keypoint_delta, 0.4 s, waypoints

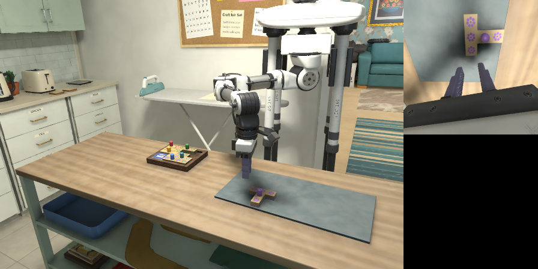R 124 440 835, 0 100 1, -32 1 -95, 30. Base. Camera 518, -2 34 94, 100 5 0

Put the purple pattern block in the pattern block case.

R532509449501501499499500500 B500500500
